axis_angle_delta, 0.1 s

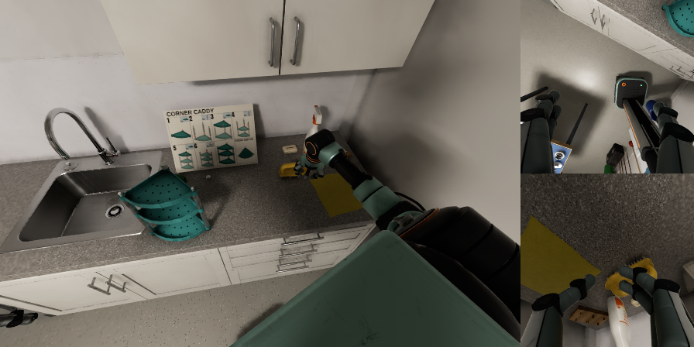R 503 -512 140, 23 -18 -96, 81 58 8, 32, tips 0 -25 145, 12 24 146, -12 24 146. L 380 351 349, 0 0 -100, 0 -100 0, 126, tips 0 75 145, 12 -74 147, -12 -74 147. Base. Head -32 48. Camera 120 -42 784, 57 -35 -74, -53 -85 0

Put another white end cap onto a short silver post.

right position: 0.0 0.1 0.0; thumb: 0.0 0.0 0.0; index: 0.0 0.0 0.0; middle: 0.0 0.1 0.0
left position: -0.1 0.1 0.0
base: 0.1 -0.2 -0.1
head: 0.1 0.0
